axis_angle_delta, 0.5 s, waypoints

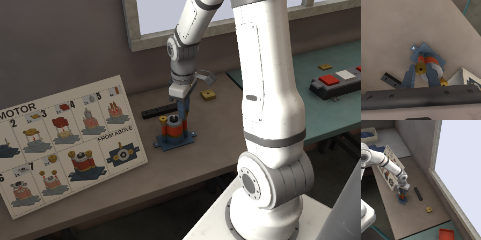R 424 -164 114, 0 0 -100, -30 95 0, 24. Camera -44 389 698, 50 -57 -65, -77 -64 -3

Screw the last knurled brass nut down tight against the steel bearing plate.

position: 0.0 0.0 0.2; rotation: 0.00 0.00 -1.00 30.3; gripper: 0.0
